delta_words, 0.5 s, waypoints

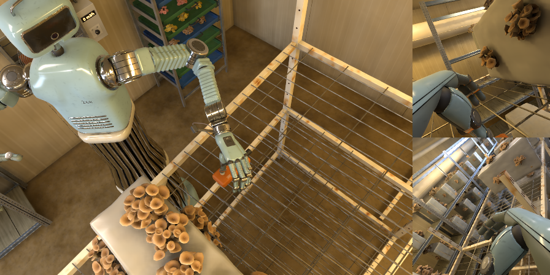R -589 637 314, 94 16 -31, -34 23 -91, 108, tips 16 23 126, 25 155 127, 7 155 127, -11 156 122, -28 156 103. L -47 997 455, -16 90 -41, -47 29 83, 92, tips 16 -35 127, 25 -144 128, 6 -144 127, -11 -145 122, -28 -148 107. Camera 1062, -11 84 53, 99 13 0

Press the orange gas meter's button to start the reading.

R right 0 L right 1 up 8 away 7 ccw 1 open 1t500500500i500500500m500500500r500500500l500500500
